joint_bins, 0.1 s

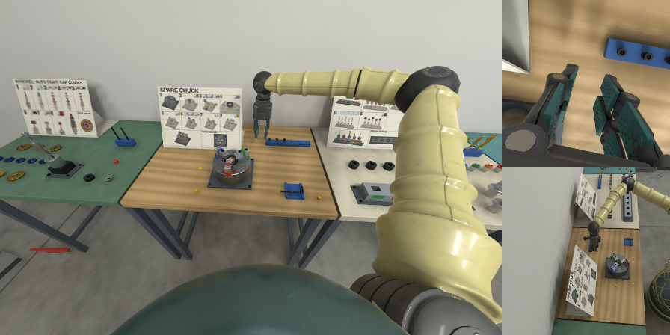R joints 112 45 65 94 -75 -81 71, 800 -253 961, 0 0 -100, -44 -90 0, 32. Torso joints 575. Base. Head -15 45. Camera 129 -21 1426, 68 -18 -71, -26 -97 0

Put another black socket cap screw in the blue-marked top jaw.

126 130 127 123 127 129 114 72 127 128 128 128 128 128
